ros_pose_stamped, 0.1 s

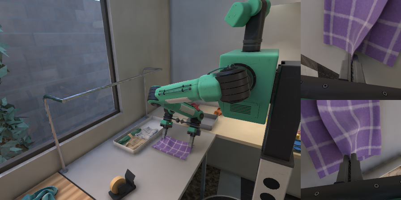R 536 3 44, -1 46 -89, 0 89 46, 2. L 326 4 46, -1 47 -88, 1 -88 -47, 2. Base. Camera -39 913 730, 56 -75 -34, -81 -58 -5
right_pose: {position: {x: 0.5356, y: 0.0027, z: 0.0440}, orientation: {x: 0.002, y: -0.972, z: -0.236, w: 0.005}}
right_gripper: {position: 0.0024}
left_pose: {position: {x: 0.3261, y: 0.0042, z: 0.0455}, orientation: {x: -0.970, y: -0.005, z: 0.003, w: 0.242}}
left_gripper: {position: 0.0019}
base: {forward: 0.0000, left: 0.0000, turn_left: 0.000}

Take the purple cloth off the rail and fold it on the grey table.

right_pose: {position: {x: 0.5370, y: 0.0011, z: 0.0441}, orientation: {x: 0.002, y: -0.972, z: -0.236, w: 0.005}}
right_gripper: {position: 0.0014}
left_pose: {position: {x: 0.3261, y: 0.0033, z: 0.0448}, orientation: {x: -0.970, y: -0.005, z: 0.003, w: 0.242}}
left_gripper: {position: 0.0004}
base: {forward: 0.0000, left: -0.0001, turn_left: 0.000}
